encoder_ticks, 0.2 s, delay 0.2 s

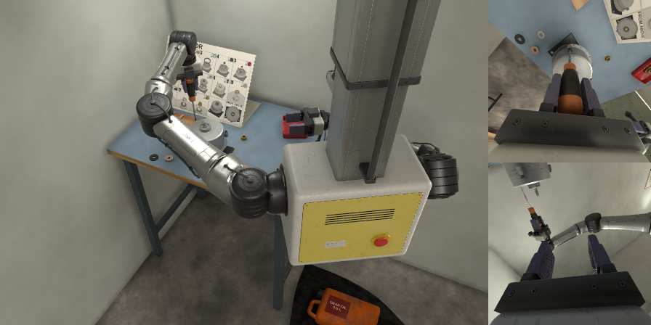R joints 46 27 -56 111 109 -33 -48, 452 60 1008, -2 100 0, -100 -2 0, 56. L joints 101 45 -91 64 94 -100 -148, 634 397 1071, 0 0 -100, 21 -98 0, 29. Torso joints 274. Base. Camera -666 278 1922, 72 -3 -69, -9 -100 -4
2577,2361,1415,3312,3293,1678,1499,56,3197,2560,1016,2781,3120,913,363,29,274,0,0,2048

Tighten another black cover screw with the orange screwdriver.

2577,2360,1415,3312,3293,1678,1499,56,3211,2558,991,2782,3134,926,999,24,274,0,0,2048
